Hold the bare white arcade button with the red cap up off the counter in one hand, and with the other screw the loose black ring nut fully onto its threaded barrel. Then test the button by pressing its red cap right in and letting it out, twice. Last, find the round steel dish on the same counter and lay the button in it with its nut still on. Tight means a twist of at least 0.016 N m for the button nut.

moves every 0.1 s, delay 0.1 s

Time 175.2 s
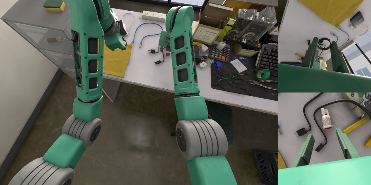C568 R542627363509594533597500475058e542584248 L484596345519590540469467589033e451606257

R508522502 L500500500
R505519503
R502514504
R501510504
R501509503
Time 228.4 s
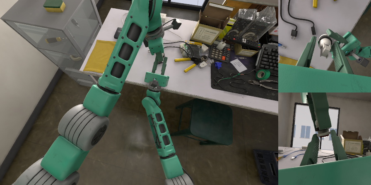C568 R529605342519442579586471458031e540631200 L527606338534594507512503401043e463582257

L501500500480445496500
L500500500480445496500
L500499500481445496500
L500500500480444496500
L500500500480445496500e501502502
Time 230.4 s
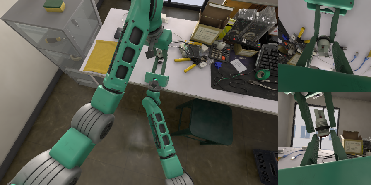C568 R529605342519442579586471458031e540631200 L527606338534594507413528542043e465592261

L500499500488467497500
L500500500495486499500
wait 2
L499500501500500500493
L499500501500500500504
hold
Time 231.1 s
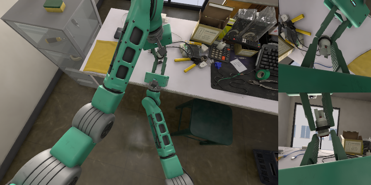C568 R529605342519442579586471458031e540631200 L527606337534594506406534500032e465592261

hold
L499500500508522502500
L499500500516544504500
L500500500520555504500
L500501500520556504500
L499501501520556504500
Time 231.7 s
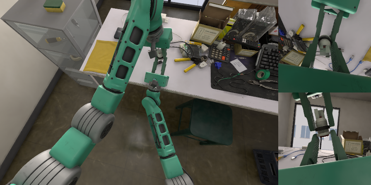C568 R529605342519442579586471458031e540631200 L527606337534594507417526549032e465592261

L499500501521557504500
Re500501500 L499500501520555504500e498493497
L499500500520556504500
L499500500521556505500
L499500500521556504500
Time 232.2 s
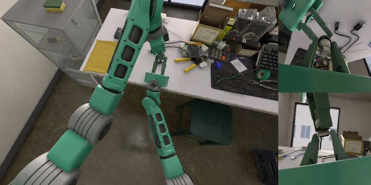C568 R529605342519442580586471458031e540631200 L527606337534594506497494600032e464589260

L499500501520555504500
L499500501520555504500
L499500501520555505500
L499501501520556505500
L499501501520556504500
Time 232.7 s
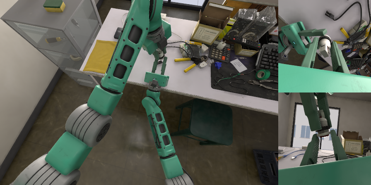C568 R529605342519442579586471458031e540631200 L527606337534594506585467541032e464587259

L499500501520556504500
L499500501520555504500
L499500501521555504500
L499500501521556504500
L499500500520555504500
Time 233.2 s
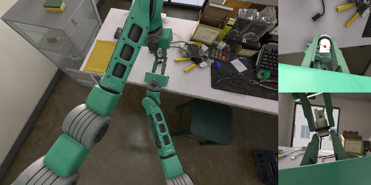C568 R529605342519442579586471458031e540631200 L527606337534594507578476442032e463585258

L499500501520556504500
L500500501520555504500
L500500501520555504500
L499500500520556504500
L499500500521556504500
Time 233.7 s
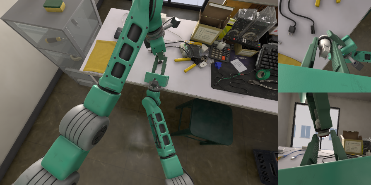C568 R529605342519442579586471458031e540631200 L527606337534594507494509401032e463582257

Re500500501 L499501500520556504500e498491497
L500501500520556505500
L500500501519552504511
L500500501512534503500
hold
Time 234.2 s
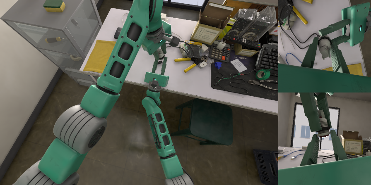C568 R529605342519442579586471458031e540631200 L527607337534594507422532447032e462579256

L499500500501502500500
L499500500
hold
L500499500499496500500
L500500500492478499500
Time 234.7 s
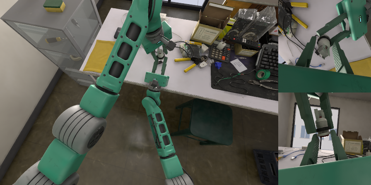C568 R529605342519442579586471458031e540631200 L527607338534594507415534459043e462579256

L501500500485458497500
L501500500481448496500
L500500500480445496500
L500500500480445496500
L500500500480443496500
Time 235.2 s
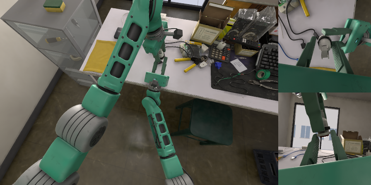C568 R529605342519442579586471458031e540631200 L527607338534594507472516405043e463581257

L500500500480444496500
L500500500480444496500
L500500500480444496500
L500500500480444496500
L500499500480444496500
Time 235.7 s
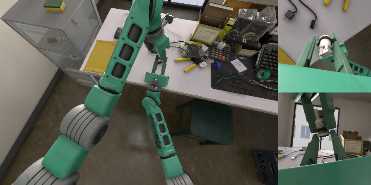C568 R529605342519442579586471458031e540631200 L527607338534594506557485419043e463584258

L500500500480445496500
L500500500480445496500
L500500500480444496500
L500500500480444496500
L500500500480445497500
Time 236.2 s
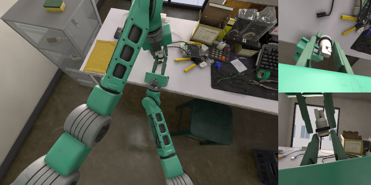C568 R529605342519442579586471458031e540631200 L527606338534594507593465510043e464587259

L500500500480445497500
L500500500480444496500
L500501500480444496500
L500500500481444496500
L500499500481445496500
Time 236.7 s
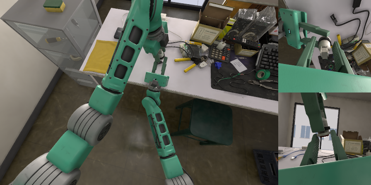C568 R529605342519442579586471458031e540631200 L527607338534594506537480591043e464589260

L500500500480445496500
L500500500479444496500
L500500500480444496500
L500500500480445496500
L500500500480444496483
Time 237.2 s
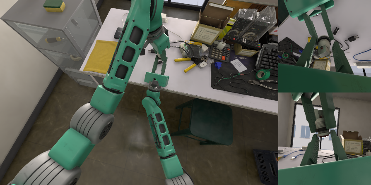C568 R529605342519442579586471458031e540631200 L527606338534594507444514582043e465591260

L500500500480444496500
L500500500482448496500
L500501500488466497500
L500500500495486499500
hold
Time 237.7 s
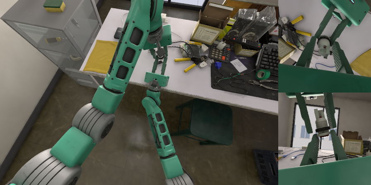C568 R529605342519442579586471458031e540631200 L527607338534594507406534503041e465593261

hold
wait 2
L499499500500500500492
hold
hold
L499500501508522502500
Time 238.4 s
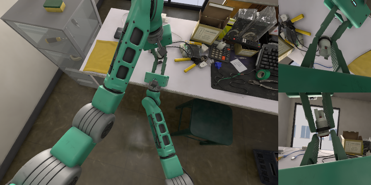C568 R529605341519442579586471458031e540631200 L527607337534594507406534500033e465593261

Re500500501 L500500501516544503500e499494498
L499500501520556504500
L499500500520556504500
L499500500520556504500
L499500500520556504500
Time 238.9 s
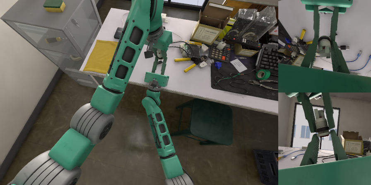C568 R529605342519442579586471458031e540631200 L527607338534594507435518573033e465591260

L499500500520556504500
L499500500520556504500
L499500501521557504500
L499500501520556504500
L499500501520556505500
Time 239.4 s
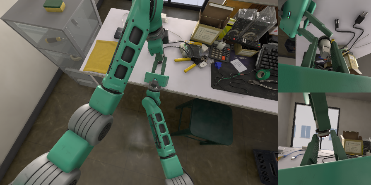C568 R529605342519442579586471458031e540631200 L527607337534594507517487598033e464589259

L499500501521556505500
L499500500521556504500
L499500500520557504500
L499500501520556504500
L499499501520556504500
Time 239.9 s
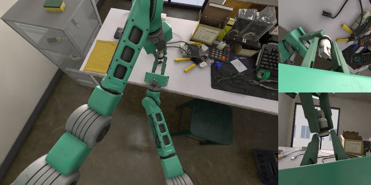C568 R529605342519442579586471458031e540631200 L528607337534594506591466522033e464587259

L499500501521557504500
L499500501521557504500
L499500500521556504500
Re500500501 L499500501520555504500e498492497
L499500501520556504500
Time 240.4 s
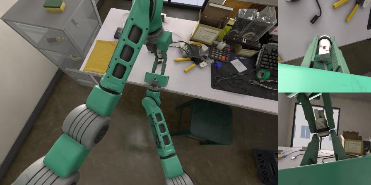C568 R529605342519442579586471458031e540631200 L527607337534594507572478434033e463585258

L499500501521557504500
L499500501521556504500
L499500500521557505500
L499500500520556505500
L500500501520556504500
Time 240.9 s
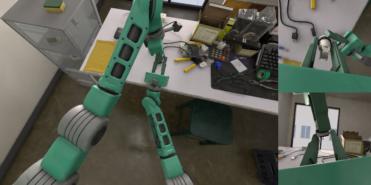C568 R529605342519442579586471458031e540631200 L527607337534594507484513402033e463582257

L500500501520556504500
L499500500519552504510
L499500500512534503500
hold
hold
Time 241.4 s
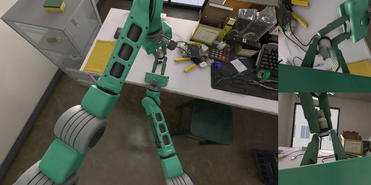C568 R529605341519442579586471458031e540631200 L527607338534594507416533457032e462580256

L500499500500500500500
hold
L500500500499496500500
L500501500492478498500
L501501500485459497500
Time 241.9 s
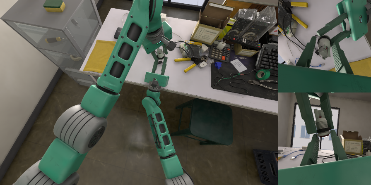C568 R529605342519442579586471458031e540631200 L527607338533594507416533457043e462580256

L500500500481447496500
L500499500480445496500
L500500500480444496500
L500500500480444496500
L500500500480444496500
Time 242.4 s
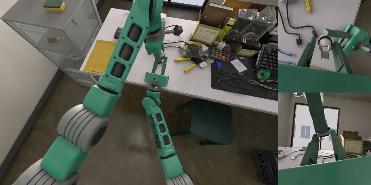C568 R529605342519442579586471458031e540631200 L527607338534594507482513403043e463582257

L500500500480444496500e500504500
L500500500480445496500
L500500500481445496500
L500500500481444496500
L500500500480444496500
